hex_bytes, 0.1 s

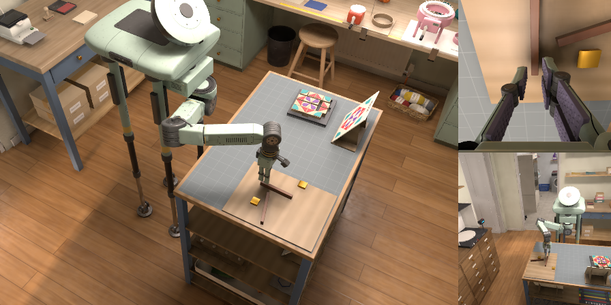R 178 1380 1090, 0 100 0, -52 0 -86, 20. Base. Camera 1455, 2 75 66, 100 -2 0

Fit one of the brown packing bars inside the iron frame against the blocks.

805801843800800800D5E800800800
